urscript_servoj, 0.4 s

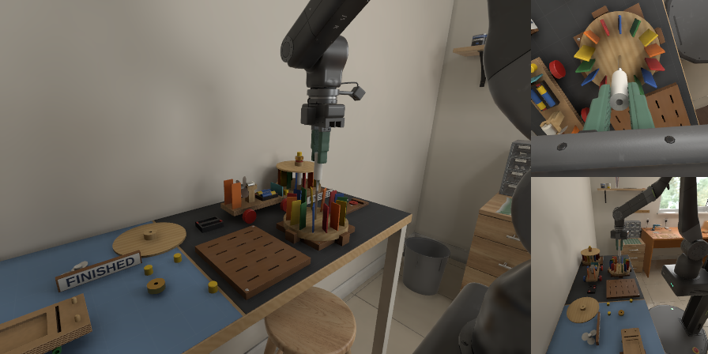R joints 10 29 92 0 59 99, 492 -143 990, 0 0 -100, -94 33 0, 18. Torso joints 458. Base. Camera 93 339 1117, 75 -60 -28, -63 -78 0
servoj([0.1760, 0.5027, 1.5999, -0.0001, 1.0351, 1.7303])
rq_move(214)
set_torso([0.458])
set_base([0.000, 0.000, 0.0000])

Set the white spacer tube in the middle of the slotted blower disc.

servoj([0.1759, 0.5440, 1.6276, -0.0001, 0.9669, 1.7303])
rq_move(255)
